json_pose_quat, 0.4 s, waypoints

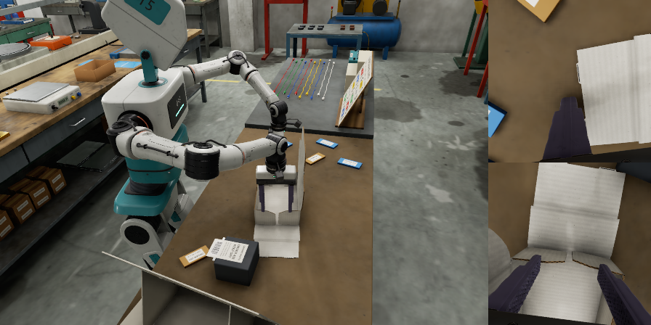R 497 -159 883, 1 0 -100, -100 -2 -1, 83. L 490 255 816, 0 1 -100, 2 -100 -1, 0. Base. Camera 539 -1128 1700, -13 83 -54, 99 12 -5
{"right": {"position": [0.497, -0.159, 0.883], "rotation": [0.003, -0.715, 0.699, -0.003], "gripper": 0.083}, "left": {"position": [0.490, 0.255, 0.816], "rotation": [0.003, -1.000, -0.011, 0.001], "gripper": 0.000}, "base": [0.000, 0.000, 0.000]}

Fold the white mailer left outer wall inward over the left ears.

{"right": {"position": [0.492, -0.160, 0.868], "rotation": [-0.001, -0.715, 0.699, -0.002], "gripper": 0.084}, "left": {"position": [0.491, 0.243, 0.820], "rotation": [-0.017, -1.000, -0.007, 0.000]}}
